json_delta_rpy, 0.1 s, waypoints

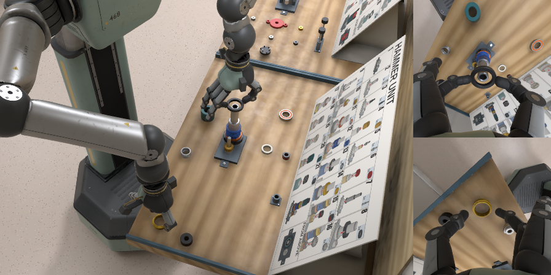R 498 -284 833, -1 0 -100, -99 17 1, 50, tips 0 -35 145, 23 98 133, 0 33 146, -23 103 129. L 464 48 970, 0 -2 -100, 50 86 -1, 40, tips 0 32 130, 23 -79 144, 0 -26 131, -23 -81 144. Camera 1014 -663 1945, -42 46 -78, 74 67 0

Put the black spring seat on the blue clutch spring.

{"right": {"position": {"x": 1.2, "y": -0.6, "z": -10.1}, "grip": 0.41, "thumb": {"thumb_x": 0.0, "thumb_y": -0.8, "thumb_z": 0.4}, "index": {"index_x": 0.0, "index_y": 3.0, "index_z": -2.0}, "middle": {"middle_x": 0.0, "middle_y": 2.1, "middle_z": 0.5}, "ring": {"ring_x": 0.0, "ring_y": 0.0, "ring_z": 0.2}}, "left": {"position": {"x": 0.6, "y": 0.0, "z": -35.8}, "rotation": {"roll": 0.8, "pitch": -0.5, "yaw": 0.8}, "grip": 0.20, "thumb": {"thumb_x": 0.0, "thumb_y": -17.0, "thumb_z": -8.1}, "index": {"index_x": 0.0, "index_y": 1.5, "index_z": 0.7}, "middle": {"middle_x": 0.0, "middle_y": 24.9, "middle_z": -13.0}, "ring": {"ring_x": 0.0, "ring_y": 1.4, "ring_z": 0.7}}}
